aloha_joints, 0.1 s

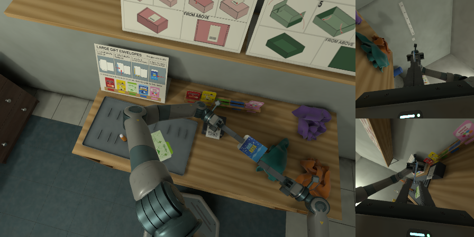R joints 36 21 -52 91 -64 55 -4, 512 122 229, -21 97 -11, 35 -3 -94, 30. L joints 15 58 -40 91 -13 61 134, 514 253 225, 21 -97 11, -34 3 94, 0. Torso joints 820. Base. Camera 127 245 1131, 22 28 -93, 81 -59 1
[0.258, 1.020, -0.704, 1.586, -0.232, 1.056, 2.341, 0.00, 0.625, 0.367, -0.909, 1.596, -1.112, 0.964, -0.076, 0.24, 0.820, 0.000, 0.000, 0.000]

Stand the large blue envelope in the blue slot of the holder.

[0.277, 1.026, -0.698, 1.579, -0.282, 1.055, 2.289, 0.00, 0.625, 0.472, -0.840, 1.616, -1.014, 1.058, -0.107, 0.31, 0.820, 0.000, 0.000, 0.000]
